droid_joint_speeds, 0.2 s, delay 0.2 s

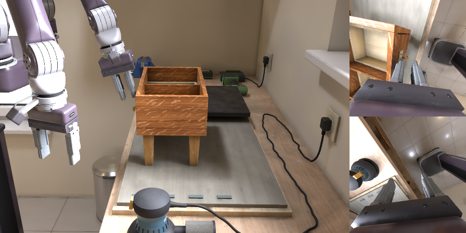R joints 45 7 59 87 4 29 -120, 296 -418 195, 0 4 -100, -95 32 1, 70. L joints -47 27 35 78 -22 31 155, 417 -126 239, 27 0 -96, -96 0 -27, 22. Torso joints 909. Base. Camera 558 -1119 589, 0 92 -39, 100 1 1

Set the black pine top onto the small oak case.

[0.06, 0.28, 0.07, -0.33, 0.42, 0.12, -1.09, 0.25, 0.08, -0.02, -0.08, 0.15, 0.22, 0.01, -0.99, 0.32, 0.000, 0.000, 0.000, 0.00]
